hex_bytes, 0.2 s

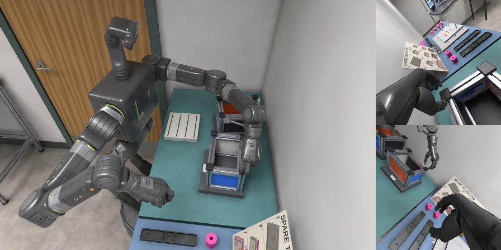R -125 731 398, 0 100 0, 99 0 11, 43, tips 15 18 124, 24 75 126, 6 76 125, -10 40 66, -22 39 59. L 206 834 596, 1 100 0, 17 0 99, 33, tips 15 -23 125, 23 -71 125, 7 -71 125, -10 -43 56, -22 -42 51. Base. Camera 1904, -2 70 71, 100 3 0

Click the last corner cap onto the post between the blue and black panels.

8008008008008008008D18008008008008008008008008008008008008008008007D09045C68008008009038008208007FF7E08007FF7D47FF8038058287F8802822800800800
